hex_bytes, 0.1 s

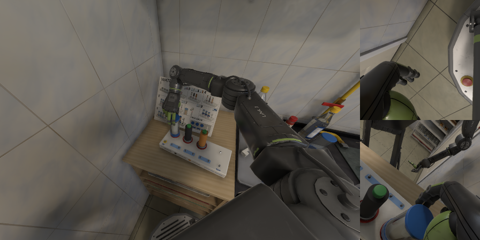R -27 445 455, 1 100 0, -32 1 -95, 60, tips 14 9 125, 24 84 125, 7 84 126, -10 40 66, -21 39 60. L -235 956 -185, 54 61 -59, 69 -71 -10, 96, tips 15 12 123, 21 -106 124, 4 -106 125, -13 -107 122, -28 -104 102. Base. Head -25 45. Camera 1443, 0 71 71, 100 0 0

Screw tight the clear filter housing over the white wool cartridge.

8008008008008008006538008008008007E98008007F07F3800800800800800800800800800800800800000800800800800800800800800800800800800800800800800800800800800
